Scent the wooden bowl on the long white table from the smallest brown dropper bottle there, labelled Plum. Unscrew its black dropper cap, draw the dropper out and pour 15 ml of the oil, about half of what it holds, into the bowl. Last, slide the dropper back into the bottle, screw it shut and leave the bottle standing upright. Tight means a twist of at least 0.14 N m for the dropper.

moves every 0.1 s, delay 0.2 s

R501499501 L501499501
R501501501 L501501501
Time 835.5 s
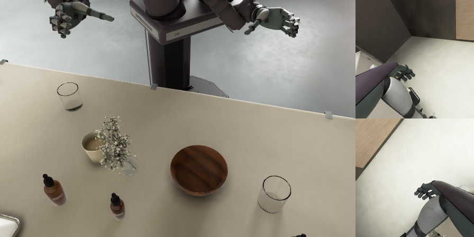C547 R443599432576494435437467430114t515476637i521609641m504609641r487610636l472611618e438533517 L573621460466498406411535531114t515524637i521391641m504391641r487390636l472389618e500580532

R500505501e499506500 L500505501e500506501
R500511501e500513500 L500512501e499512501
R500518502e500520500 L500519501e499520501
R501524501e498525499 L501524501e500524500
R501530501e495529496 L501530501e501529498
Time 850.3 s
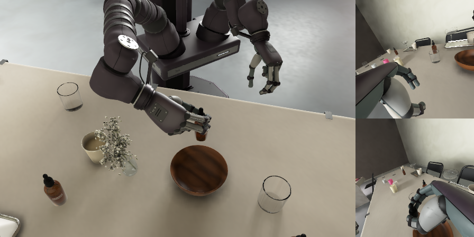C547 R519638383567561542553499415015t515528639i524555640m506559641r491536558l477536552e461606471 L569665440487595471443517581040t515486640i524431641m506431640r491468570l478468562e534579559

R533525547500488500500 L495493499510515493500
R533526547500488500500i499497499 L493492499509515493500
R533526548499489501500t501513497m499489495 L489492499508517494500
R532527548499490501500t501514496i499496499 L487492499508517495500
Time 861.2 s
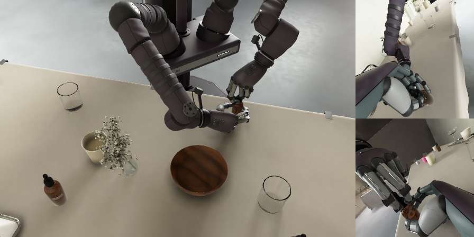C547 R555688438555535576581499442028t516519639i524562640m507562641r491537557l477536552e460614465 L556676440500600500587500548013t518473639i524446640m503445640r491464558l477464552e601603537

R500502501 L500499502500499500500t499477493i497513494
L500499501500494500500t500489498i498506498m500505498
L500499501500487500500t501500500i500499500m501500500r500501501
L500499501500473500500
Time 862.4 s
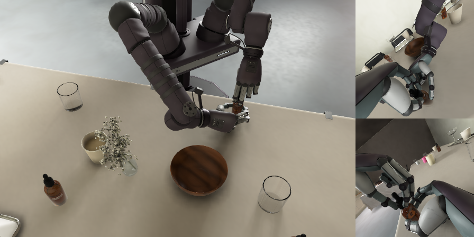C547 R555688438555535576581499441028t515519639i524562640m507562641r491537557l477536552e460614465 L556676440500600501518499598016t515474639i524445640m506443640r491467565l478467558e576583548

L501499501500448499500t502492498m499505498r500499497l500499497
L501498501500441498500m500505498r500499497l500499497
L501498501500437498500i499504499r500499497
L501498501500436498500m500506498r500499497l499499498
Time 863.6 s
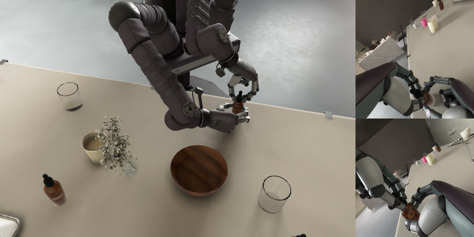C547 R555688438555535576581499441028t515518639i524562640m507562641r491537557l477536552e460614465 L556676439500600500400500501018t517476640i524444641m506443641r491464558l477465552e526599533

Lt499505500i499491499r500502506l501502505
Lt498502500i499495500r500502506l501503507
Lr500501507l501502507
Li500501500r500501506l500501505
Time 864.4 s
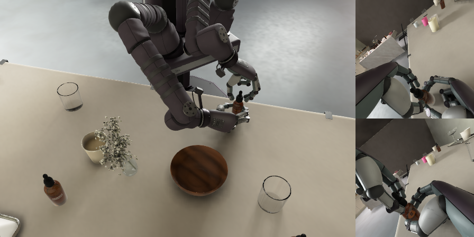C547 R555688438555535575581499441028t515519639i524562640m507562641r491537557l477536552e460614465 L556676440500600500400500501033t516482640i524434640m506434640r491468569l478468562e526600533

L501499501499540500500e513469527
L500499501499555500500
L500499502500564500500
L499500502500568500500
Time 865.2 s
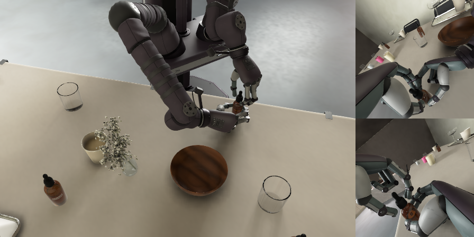C547 R555688438555535575581499441028t515519639i524562640m507562641r491537557l477536552e460614465 L556676440500600501447499585033t516482640i523435640m506434640r491468570l478468563e541582548

L502497500499546501500e575508495
L502496500499544501500e568515492
L501497501499544501500e564522488
L500498501500545501500
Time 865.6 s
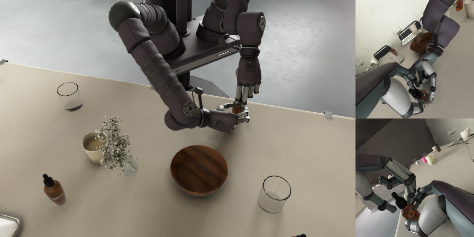C547 R555688438555536575581499441028t515519639i524562640m507562641r491537557l477536552e460614465 L556676440501600501514499599033t516482640i523435640m506434640r491468570l478468563e568581548

L500498501500551502500
L501497501500558502500
L502497501500564502500
L502497501501567502500
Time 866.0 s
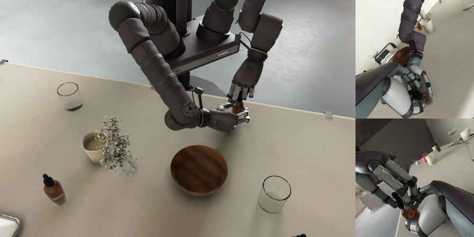C547 R555688438555536575581499441028t515519639i524562640m507562641r491537557l477536552e460614465 L555676440502600500565498576033t516482640i523435640m506434640r491468570l478468563e589589544

L502498501501568502500
L502499501501566502500
L502501502501558501500
L501501502502546501500
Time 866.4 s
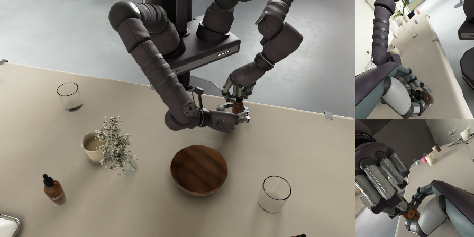C547 R556688438555536575581499441028t515518639i524562640m507562641r491537557l477536552e460614465 L555675439501600499600499508033t516482640i523435640m506434640r491468570l478468563e600610530

L501501503502529500500
hold
hold
L501500502t499495500i500504500m500504500
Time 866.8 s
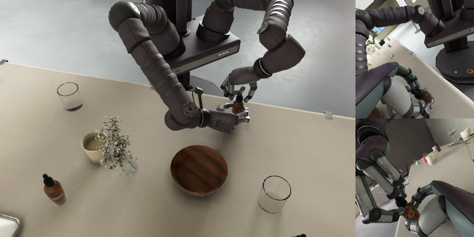C547 R555688438555535575581499441028t515519639i524562640m507562641r491537557l477536552e460614465 L555676439500600500591500459033t516482640i523435640m506434640r491468570l478468563e589623517

hold
Lt500495500i500505500m500504500
Ri496480491 Lt500496500i500505500m500504500
Lt500501500i500504500m500504500
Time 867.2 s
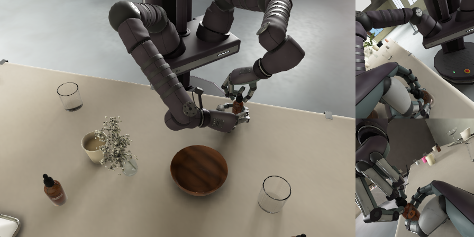C547 R555688438555535575581499441028t515519639i524562640m507562641r491537557l477536552e460614465 L556676440500600500590500457025t515478640i523438640m506438640r491468570l478468563e587624516

Lt500499500i500499500m501500500
Lt501491498i500502499m500502499r500500499l500500499
L500499501t502480495i499507497m500506497r500500496l500500497
Lt503472491i498512495m499511495
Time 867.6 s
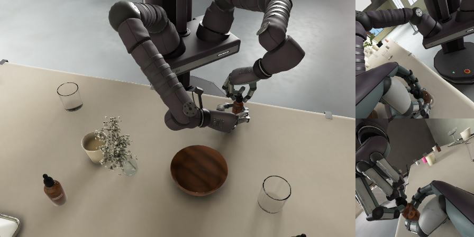C547 R555688438555535575581499441028t515519639i523562640m507562641r491537557l477536552e460614465 L556676440500600500590500457021t515477640i523441640m506441640r491468570l478468562e587624516

Lt502475492r500499496l500499497
Li498512496m500511496r500499496l500499497
Lt502478493i498511496m500510496l500499497
Lt502480494m500509496r500499497l500499497
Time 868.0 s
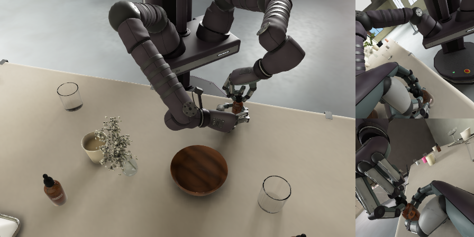C547 R555688438555535575581499441028t515518639i523561640m507561641r491537557l477536552e460614465 L556676440500600501591500457015t515473639i524443640m506442639r491467565l478468559e587624516

Lt502481495i498509497m500508497r500499497l500499497
Lt502483495i498508497m500507497r500499497l500499497
Lt501485496i498507497m500506497r500499497l500499497
L500499502500499500500t501487497i499506498m500505498r500498498
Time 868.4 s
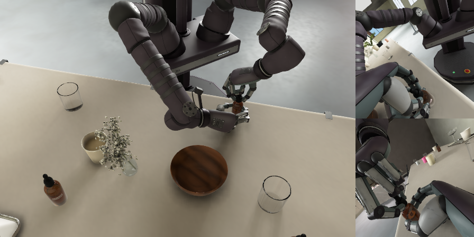C547 R555688438555535575581499441028t515518639i523561640m507561641r491537557l477536552e460614465 L556676440500600500590500457016t515474639i524443640m506443640r491466560l478466554e587624516

L499499502500493500500l499499499
L499499502500483500500m500504498
L499498501499464500500i499505498
L500498501499448500500t502487497
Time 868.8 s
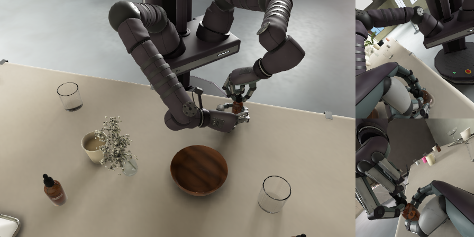C547 R555688438555535575581499441028t515518639i523561640m507561641r491537557l477536552e460614465 L556676440500600501592500461016t515474639i524444640m507443639r491464558l477465552e588624516

L500498501499437500500
L500499502500433501500t502488497
L500499502499432501500
L501499502499433501500
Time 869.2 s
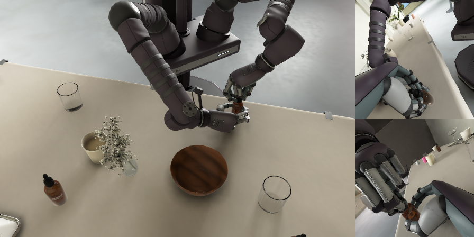C547 R555688438555535575581499441028t515518639i523561640m507561641r491537557l477536552e460614465 L555676439501600501600499509016t514474639i524444640m507443639r491464558l477465552e598612528

L501499501498440501500t503487497
Rt499538488m499481491 L501499501498449501500
L501499501499455500500t504485496m499505498
L501499501499458500500e437473515
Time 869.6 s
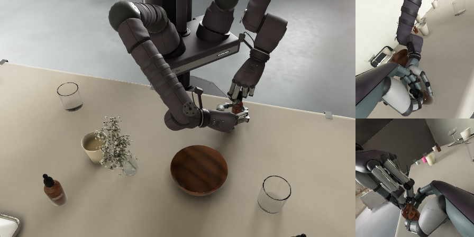C547 R555688438555535576581499441028t515518639i523561640m507561641r491537557l477536552e460614465 L555676440500600501558499581016t514474639i524444640m507443639r491464558l477465552e592592543

L500499501499458499500i499506498e436479512
L500499501499458499500t504485496m500506498
L500499501500455499500i498507498
L501499501500450499500
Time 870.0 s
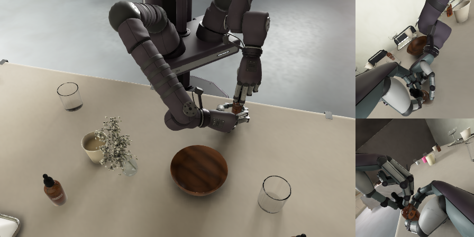C547 R555688438555535576581499441028t515518639i523561640m507561640r491537557l477536552e460614465 L555676440499600501512499599016t514474639i524443640m506442639r491464558l477465552e572582548

L501498501499445499500e420510498
L501498501499439498500
L501498500499435498500
L501498500500433498500
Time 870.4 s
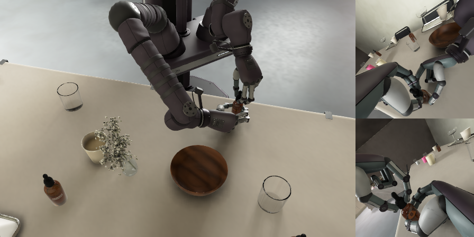C547 R555688438555535576581499441028t515518639i523561640m507561640r491537557l477536552e460614465 L556676440498600501455499589016t515473639i523443640m506442640r491464558l477465552e547581549

L501498501500434499500
Rt504541486i497480493m499478490 L500499502500443499500t501486497
L500498502501455499500
L500495502501473499500
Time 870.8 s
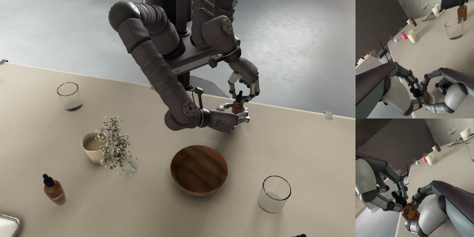C547 R555688438555535576581499441028t515518639i523561640m507561640r491537557l477536552e460614465 L556675439499600499405499532016t516474639i523443640m506443640r491464558l477465552e529591541

L500490501
L501482501500496500500t500488497i499507497m500505498
L500475501t500489497m500504498
L501469501
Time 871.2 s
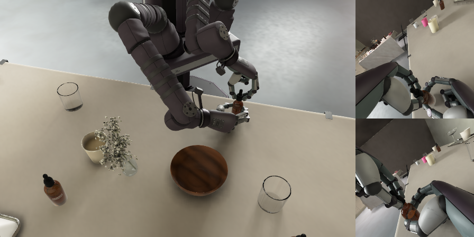C547 R555688438555535575581499441028t516518639i523561640m508561640r491537557l477536552e460614465 L556674440500600500400500501016t516473639i523443640m506443640r491464558l477465552e526599534

L500465501i499506498
L501462502
L500462501t501488497i499507498
L500464501
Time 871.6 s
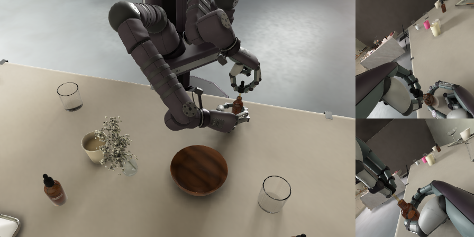C547 R555688438555535575581499441028t516518639i523561640m508561641r491537557l477536552e460614465 L556663440500600500400500501016t515474639i524443640m506442640r491464558l477465552e527597535

L500467501
L501474502
L501481502
hold
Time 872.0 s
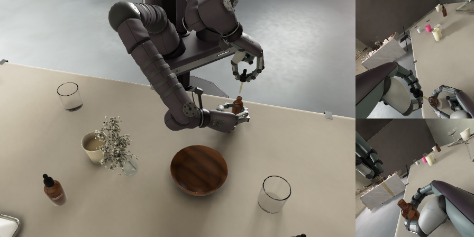C547 R555688438555535575581499441028t516518639i523561640m508561641r491537557l477536552e460614465 L555651440500600500400500501016t515474639i524443640m506442640r491464558l477465552e529596535

L500495501t501490497
hold
hold
Lt501488497
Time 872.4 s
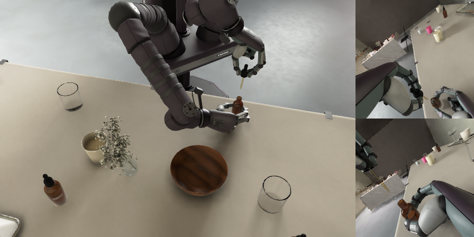C547 R555688438555535575581499441028t516518639i523561640m508561641r491537557l477536552e460614465 L556648440500600500400500501016t515474639i524443640m506442640r491464558l477465552e530595535

R500501501 Lt501486497i498508497m500506498
R500498501
R501495500 Lt501485497
R505492497499501501500 Lt501486497
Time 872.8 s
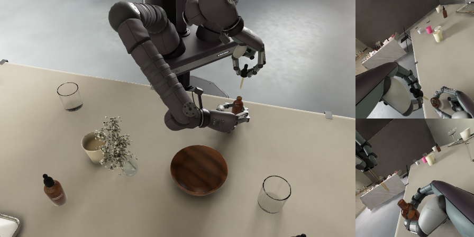C547 R555688438555535575581499441028t516518639i523561640m508561641r491537557l477536552e460614465 L556648440500600500400500501016t515474639i524443640m506442640r491464558l477465552e530595535

R509488493498502501500t503542486i497479492m497478490 Lt501487497
R512485486496504501500 Lt501489497i499507497m500505498
R512483478494506501500 Lt501490498i499506498
R509482470492508502500 Lt501491498m500504498
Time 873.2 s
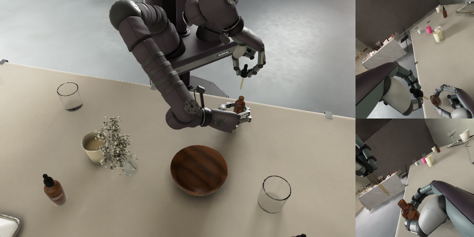C547 R557686436556537574580499440028t516518640i523561641m506561641r491537557l477536552e461613466 L556648440500600500400500501016t515474640i524443640m506442640r491464558l477465552e530595535

R503480464490510503500
R496480459488513504500 Lt501492498
R489479455486515504500 Lm500503499
R485479453485516504500 Li499505498
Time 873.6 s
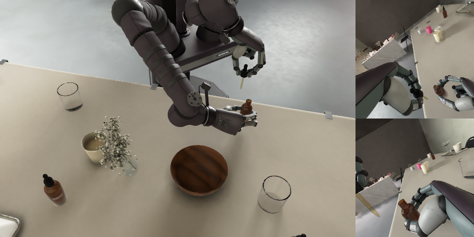C547 R560680425562545565574495433028t516518640i523561641m505560641r491537557l477536552e463611467 L556648440500600500400500501016t515474640i524443640m506442640r491464558l477465552e530595535

R483478451485516504500 Lt501491498
R483479452485516505500 Lt501490498i499506498m500504499
R482479453485516505500
R480482457486516505500 Lm500504498
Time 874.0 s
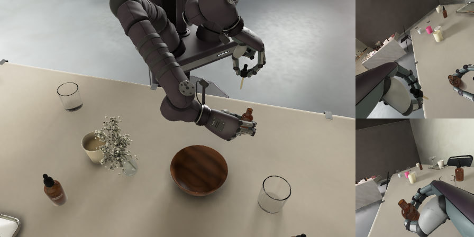C547 R556674407569557544561485422028t516518640i523561641m505560641r491537557l477536552e461606471 L556648440500600500400500501017t515474640i524443640m506442640r491464558l477465552e530595535

R476484461485516504500 Lt502491498
R469489466485516504500
R463492471485516504500 Lt501492498i498505498m500503499
R458495474485516505500
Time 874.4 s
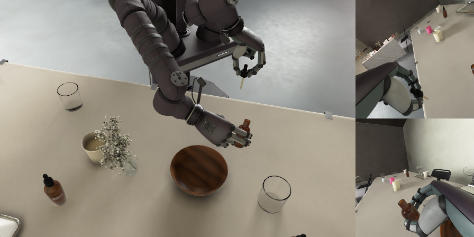C547 R550669392572566523549476416028t516518640i523561641m505560641r491537557l477536552e460602473 L556648440500600500400500501016t515474640i524443640m507443640r491464558l477465552e530595535

R456497477485516505500 Lt501491498
R455499479485515505500 Lt501490498i499506498
R454500480486515504500 Lt501489497m500504498
R455500479485515504500
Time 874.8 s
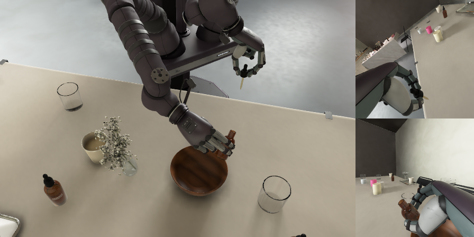C547 R535668379570571493532461414028t516518640i523561641m505560641r491537557l477536552e453600477 L556648440500600500400500501017t515474640i523443640m507442640r491464558l477465552e530595535

R457500480486515504500e449530503
R465500484487512504500e448538501
R473500489490509504500 Li499507497m499505498
R482500493491507504500 Lt501488497
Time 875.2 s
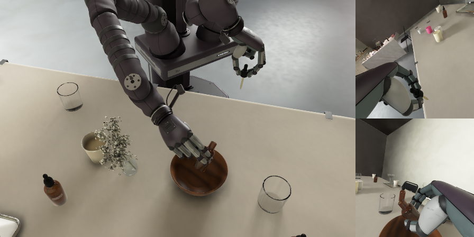C547 R520668370563572469519447417028t516518640i523561641m505560641r491537557l477536552e440605479 L556648440500600500400500501016t515474639i524443640m507442640r491464558l477465552e530595535

R487501495491505505500
R486500496489505507500 L501499501
R488497497487504509500 Li498507497
R495497500486503511500
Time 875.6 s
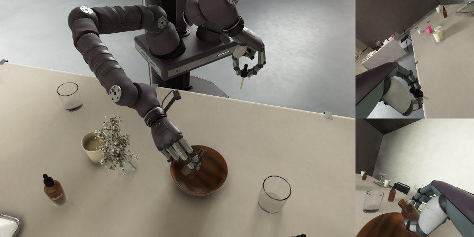C547 R513670367556571457516440421028t516518640i523561641m505560641r491537557l477536552e422625478 L556648440500600500400500501016t515474639i524443640m506443640r491464558l477465552e530595535

R500499502487501511500
R503500503488500511500
R503501503491500509500 Lt502486497i499508498m500506498
R503501503494500506500
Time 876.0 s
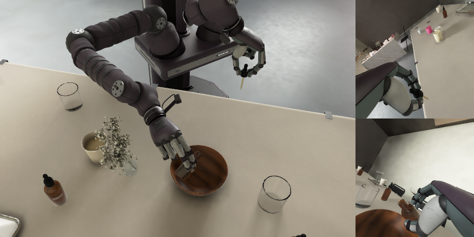C547 R510670366546570445522431431028t516518640i523561641m505560641r491537557l477536552e414646478 L556648440500600500400500501016t515474639i523443640m506443640r491464558l477465552e530595535

R502500503497500503500 Li498508497
Lt501488497m500505497
R501498502499500501500 Lt501490498i498507497m500504498
Lt501491498i499506498
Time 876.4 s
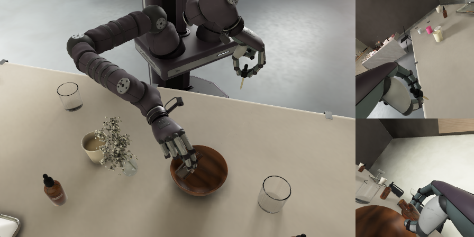C547 R510671366541568440526428436028t516518640i523561641m505560641r491537557l477536552e414650478 L556648440500600500400500501016t515474640i523443640m506443640r491464558l477465552e530595535

hold
hold
Lt500491498m500503499
hold
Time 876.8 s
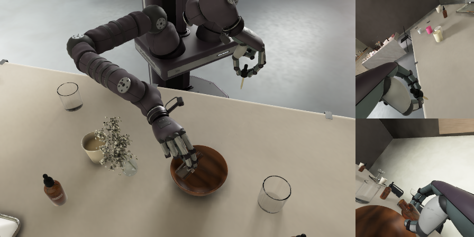C547 R510671366540568439527428436028t516518640i523561641m505560641r491537557l477536552e414651478 L556648440500600500400500501016t515474640i523443640m506443640r491464558l477465552e530595535

hold
hold
hold
Lt501492498
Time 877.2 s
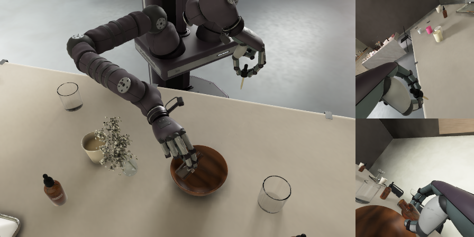C547 R510671366540568439527428436028t516518640i523561641m505560641r491537557l477536552e414651478 L556648440500600500400500501016t515474640i523443640m506442640r491464558l477465552e530595535

hold
R500499501
R500500501498500501500
R501501502497500503500 Lt501490498
